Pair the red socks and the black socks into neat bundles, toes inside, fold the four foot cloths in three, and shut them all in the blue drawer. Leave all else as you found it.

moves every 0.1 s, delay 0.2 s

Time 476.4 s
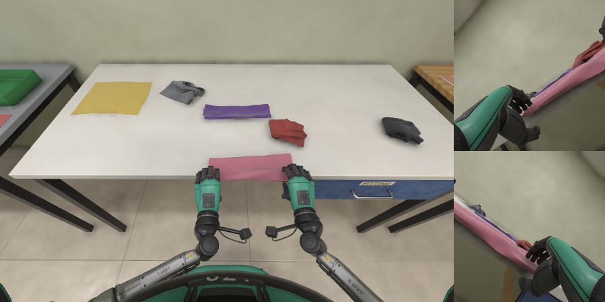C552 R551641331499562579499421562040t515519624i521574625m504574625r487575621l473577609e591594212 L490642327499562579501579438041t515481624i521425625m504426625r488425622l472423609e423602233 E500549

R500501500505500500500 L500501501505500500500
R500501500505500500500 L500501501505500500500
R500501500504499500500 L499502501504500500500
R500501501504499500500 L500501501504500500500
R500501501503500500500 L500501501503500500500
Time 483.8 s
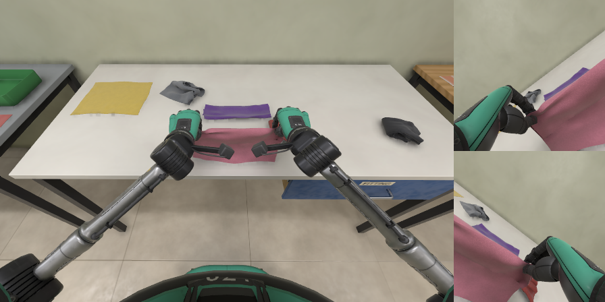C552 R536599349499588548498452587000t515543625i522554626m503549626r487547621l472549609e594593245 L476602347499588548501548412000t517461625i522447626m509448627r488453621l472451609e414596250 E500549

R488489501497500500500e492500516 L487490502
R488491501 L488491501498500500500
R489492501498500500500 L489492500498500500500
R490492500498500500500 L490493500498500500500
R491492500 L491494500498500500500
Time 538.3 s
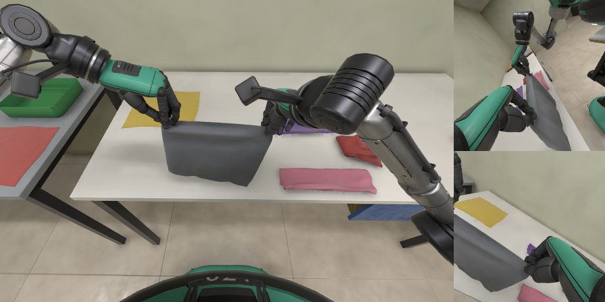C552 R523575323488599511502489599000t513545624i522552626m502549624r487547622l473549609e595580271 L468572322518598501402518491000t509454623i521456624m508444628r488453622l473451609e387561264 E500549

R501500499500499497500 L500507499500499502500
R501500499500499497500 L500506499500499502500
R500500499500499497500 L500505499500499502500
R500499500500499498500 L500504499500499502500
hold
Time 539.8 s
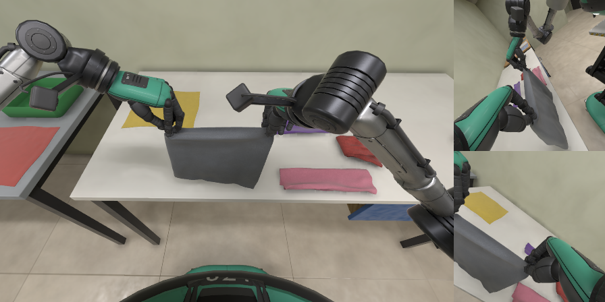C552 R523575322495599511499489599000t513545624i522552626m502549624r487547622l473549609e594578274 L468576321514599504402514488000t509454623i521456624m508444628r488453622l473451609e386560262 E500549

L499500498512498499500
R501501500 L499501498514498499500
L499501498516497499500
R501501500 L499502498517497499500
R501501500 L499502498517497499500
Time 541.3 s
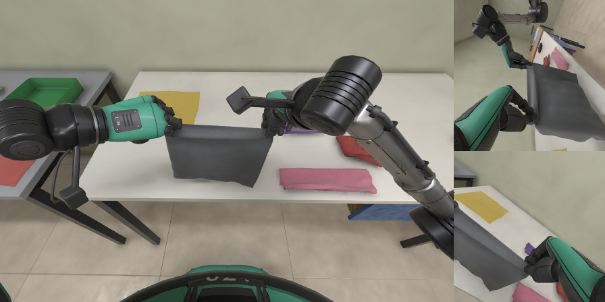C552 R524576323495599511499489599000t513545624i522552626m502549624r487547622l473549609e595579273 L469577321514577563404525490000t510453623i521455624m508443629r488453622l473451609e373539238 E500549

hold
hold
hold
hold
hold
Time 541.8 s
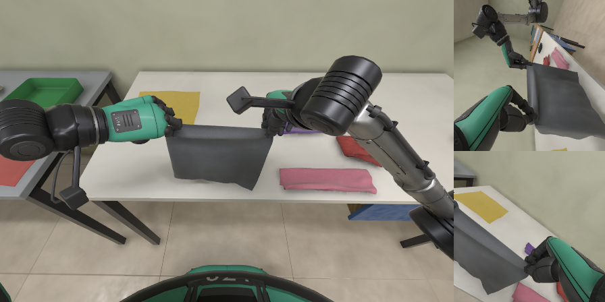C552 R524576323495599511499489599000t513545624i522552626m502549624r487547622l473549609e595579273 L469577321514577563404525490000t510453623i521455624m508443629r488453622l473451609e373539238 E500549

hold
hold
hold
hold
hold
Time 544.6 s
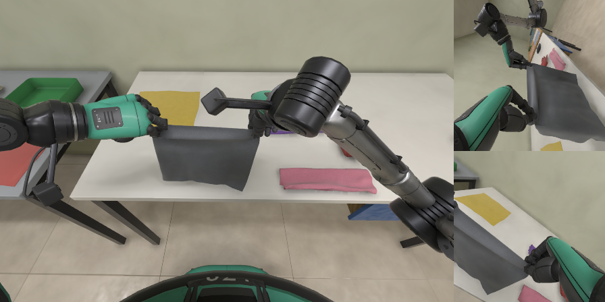C552 R514576322495599511499489599000t513545624i522552626m502549624r487547622l473549609e586579279 L459577321514580558404525489000t510453623i521456624m508443629r488453622l473451609e373521234 E500549

R491500500 L489500501496500500500
R493500500 L492500501496500500500
R496501500 L494500501496500500500
R499501501 L497500501497500500500
R502504502 L500503503498500501500
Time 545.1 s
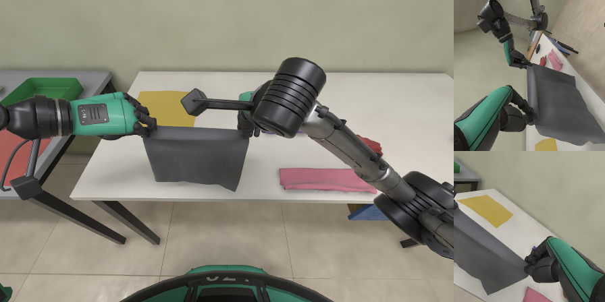C552 R509576322495599511499489599000t513545624i522552626m502549624r487547622l473549609e582579281 L454578321514584552404524487000t510453623i521456624m508443629r488453622l473451609e373521232 E500549

R505507504 L503507505
R507510507 L505510508
R508511509 L506512510
R509512510 L507512511500499500500
R509511510499500500500 L507512510
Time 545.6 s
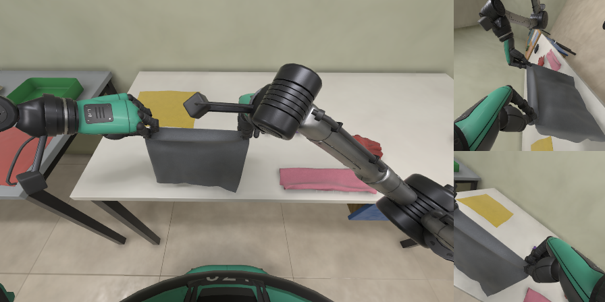C552 R511580325495599511499489599000t513545624i522552626m502549624r487547622l473549609e585580279 L456582324514585550404523487000t510453623i521456624m508443629r488453622l473451609e372530236 E500549

R509511510 L507511510
R509510510499500499500 L507510509
R508509510498500499500 L506510510
R508509510 L506509510
R507509510498500499500 L506509510
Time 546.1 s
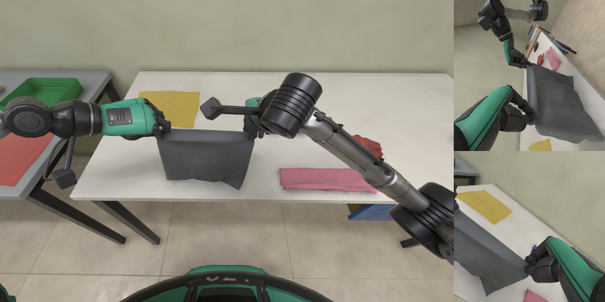C552 R515585329496600509499491600000t513545624i522552626m502549624r487547622l473549609e589580276 L460587328514585550404523487000t510453623i521456624m508443629r488453622l473451609e374547241 E500549

R508509510 L506509510
R507508510499500499500 L505508510
R507508510498501499500 L505508509500500500500
R507508510 L505508509
R507508509499500500500 L506508510
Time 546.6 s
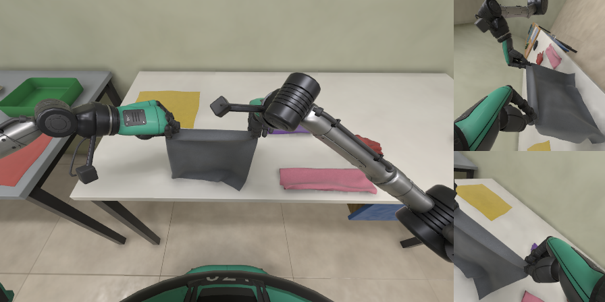C552 R518590334497600506499494600000t513545624i522552626m502549624r487547622l473549609e591580275 L463592333514585550404523487000t510453623i521456624m508443629r488453622l473451609e378557246 E500549

R507508509499500499500 L505506510
R507507509498500499500 L505506509
R506506509 L505506508
R506505509499500499500 L505505508
R505505508499500499500 L504505508
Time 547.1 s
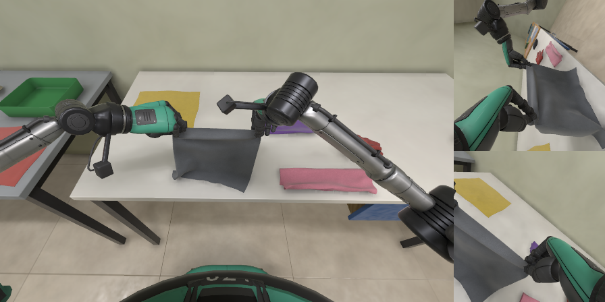C552 R521594339498600503499497600000t513545624i522552626m502549624r487547622l473549609e592580274 L466596338514585550404524487000t510453623i521456624m508443629r488453622l473451609e382564250 E500549

R505505508 L503505508
R505505507499500500500 L503504507
R505504506 L503503506
R504503506499500499500 L503502505
R504502505 L502502505
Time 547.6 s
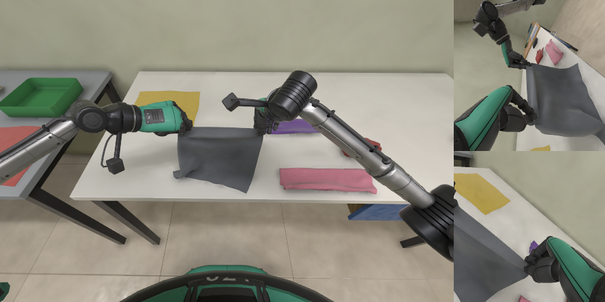C552 R524597343499600501499499600000t513545624i522552626m502549624r487547622l473549609e592579274 L469598342514585550404523487000t510453623i521456624m508443629r488453622l473451609e385567253 E500549

R502502503
hold
R501500500
hold
hold
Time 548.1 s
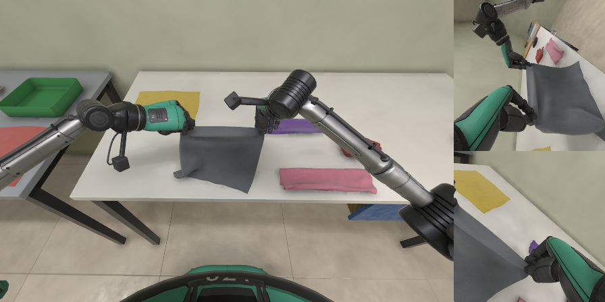C552 R525597345500600500499500600000t513545624i522552626m502549624r487547622l473549609e592579275 L469599343514585551404523487000t510453623i521456624m508443629r488453622l473451609e386568254 E500549

R501502502499501500500 L500502502499500500500
R501504505 L500504504498500500500
R501505507498500500500 L500505506498499501500
R502506507498500500500 L500506507498499501500
R502507508498500500500 L500507507497499501500
R501508509498500500500e498497503 L500508507496499501500
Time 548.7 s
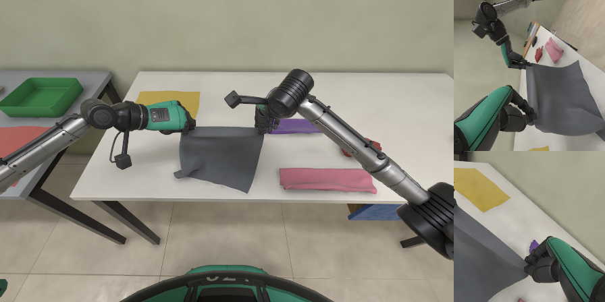C552 R525600347500600497499503600000t513545624i522552626m502549624r487547622l473549609e591579276 L470601345513587548404522486000t510453623i521456624m508443629r488453622l473451609e388570256 E500549

R501509510498500500500e498497504 L500509508496499501500
R501510510497500500500 L500509510496500501500
R501512511497500500500 L499511510496500501500
R502511512497500500500 L500511510496499501500
R502511512497500500500 L500511510496499501500
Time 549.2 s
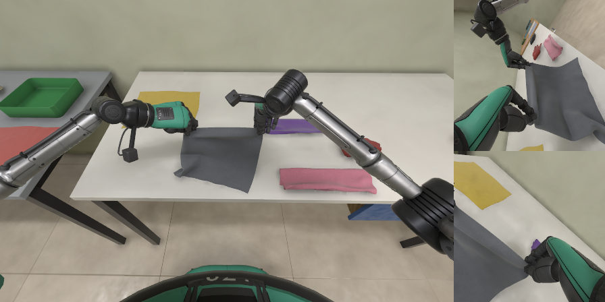C552 R525605352500600493499507600000t513545624i522552626m502549624r487547622l473549609e588579278 L470607349511590542403520484000t509453623i521456624m508443629r488453622l473451609e392572261 E500549

R501512512497500500500 L500511511495499501500
R501513513497501500500 L500511512495499501500
R501513513497501500500 L500513512495499501500
R502513514497500500500 L500513512495499501500
R502513514496500500500 L500513511495499501500
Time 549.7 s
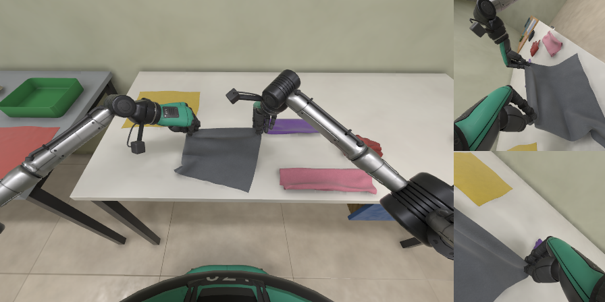C552 R525611358500599486500514599000t513545624i522552626m502549624r487547622l473549609e584579281 L470613355510593534403517480000t509453622i521456623m508443629r488453622l473451609e398575266 E500549

R501513513496500500500 L500512511495499502500
R501513513496500500500 L499512512494499502500
R502513513496500500500 L500512512494499501500
R502513513496500500500 L500513511494499501500
R502513513496500500500 L500513511494500502500
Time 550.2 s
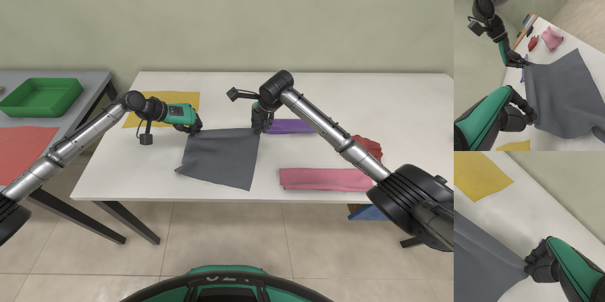C552 R526618365500598479499521598000t513545624i522552626m502549624r487547622l473549609e578577284 L470620361508597524403513478000t509453622i521456623m508443629r488453622l473451609e405576273 E500549

R501512513496500500500 L500512511494500502500
R501512512496500500500 L500511511494500501500
R501512512496500500500 L499511511494500501500
R501512511496501499500 L499511510494499501500
R502510511497501499500 L499510510495499502500
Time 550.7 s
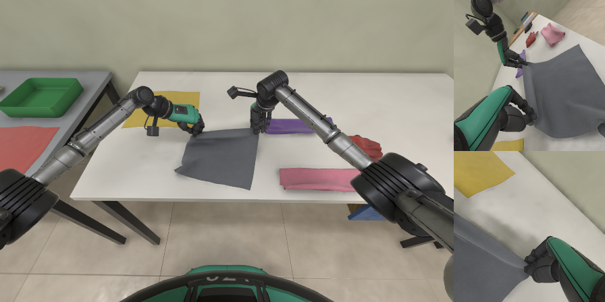C552 R526625371500596471499529596000t513545624i522552626m502549624r487547622l473549609e571575289 L470627366506599513403509476000t509453622i521456623m508443629r488453622l473451609e413575280 E500549

R502510510497500500500 L499510509495500502500
R502509509497500500500 L500509508496500501500
R501509508498500500500 L500508507496500501500
R501507507498500500500 L499508506496500501500
R501506506498500500500 L499506505497500501500
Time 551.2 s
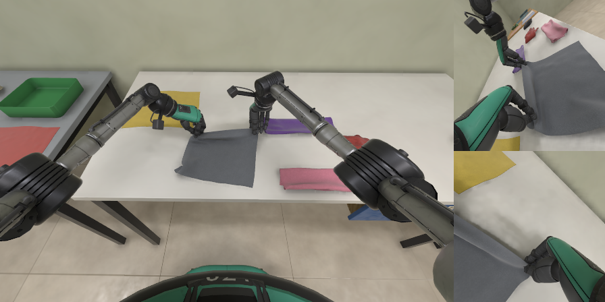C552 R526630376500594465500535594000t513545624i522552626m502549624r487547622l473549609e563571293 L470632370504600505403505475000t509453622i521456623m508442629r488453622l473451609e422573287 E500549

R501505506 L499505504498500501500
L499502503
R501501501
hold
hold
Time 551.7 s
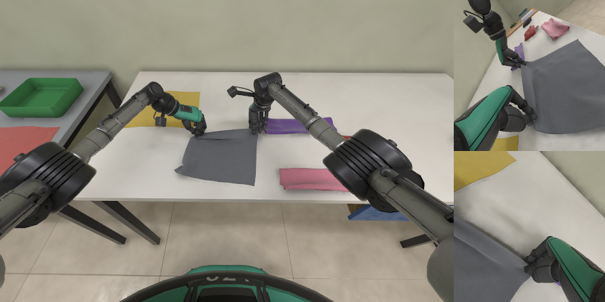C552 R526632378500593463499537593000t513545624i522552626m502549624r487547622l473549609e559568295 L471634372503600501403504475000t509453622i521456623m508443629r488453622l473451609e426571290 E500549

Rt506531483i496479490m503494496r500502501l499502500 Lt510472484i498512493m497518491r499498500l499498500
Rt504510494i498495497m502505499r499512501l497509501 Lt508493495i500496500m496505495r499492500l497490501
Rt502483501i499515500m501515501r500521501l498520501 Lt506518502i502476504m496489497r499474502l498479501
Rt501473501i499520500m501518500r500522500l500522500 Lt507528503i501474503m498487498r500475500l500478500
R501499500t501470501i498519499m501517500r501514499l501514499 Lt508531503i499477501m499485498
Rt500485500i499511499m501512500r501508499l501508499 Lt502516501i499487499m500491499l501492499
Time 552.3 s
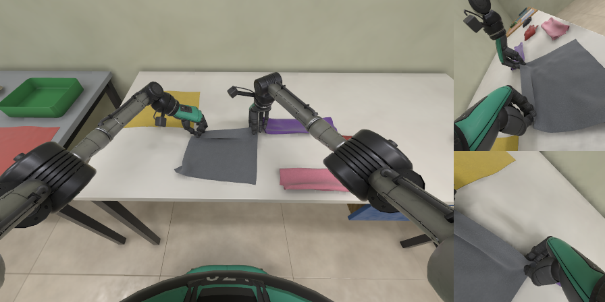C552 R526632378500593463500537593016t515533624i522564626m504563625r487567623l471568610e559568295 L470634372503600501403503475016t513467624i522437626m504434626r487431623l470432610e426571290 E500549

Rt500496500i500504499m500506501l501505499 Lt500504499i499494499l501496499
Ri500501500 Lt499499500i500498500m500499500
Rt500502500
Ri500499500 Lt500499500
hold
hold
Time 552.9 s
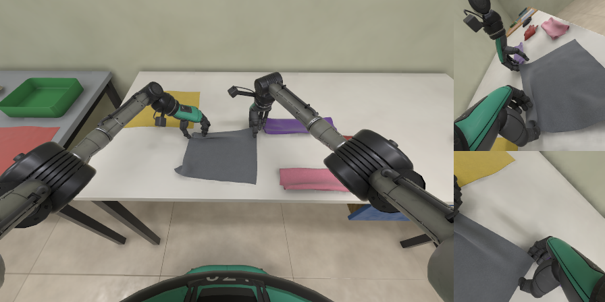C552 R526632378500593463500537593040t516519624i521574625m504575625r488575622l472577609e559568295 L470634372503600501403503475040t515481624i521426625m504425625r487425622l472423609e426571290 E500549

R500499501
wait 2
R500499501
L499499500
hold
R500500500
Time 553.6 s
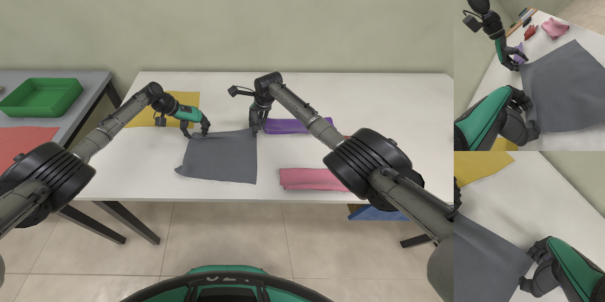C552 R526632378500593463499537593040t516519624i521574625m504575625r488575622l472577609e558567295 L470634372503600501403503475040t515481624i521426625m504425625r487425622l472423609e426571290 E500549

hold
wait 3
R500499499 L500500499
R499499499 L500499498
hold
hold
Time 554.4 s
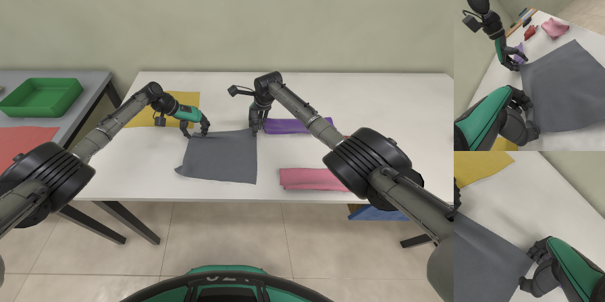C552 R526632378500593463500537593040t516519624i521574625m504575625r488575622l472577609e558567295 L470634372503600501403503475040t515481624i521426625m504425625r487425622l472423609e426571289 E500549

L500500500
hold
R500497501 L500496500
R500492504 L499490500
R499487505 L498485500500499500500
R498485504 L497483500499498500500
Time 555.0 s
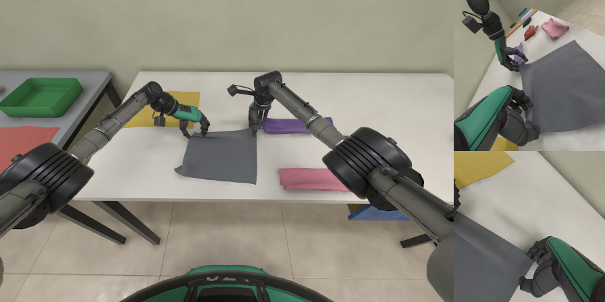C552 R526630379500593463500537593040t516519624i521574625m504575625r488575622l472577609e558567296 L470631372503600501403503475040t515481624i521426625m504425625r487425622l472423609e425571289 E500549

R497485503502500500500 L497483499499495500500
R497486500504500500500 L497485498500491501500
R498487496504500500500 L496487496500489501500
R497487494505500500500 L497488494499488501500
R497489492505500500500 L496489492499487501500
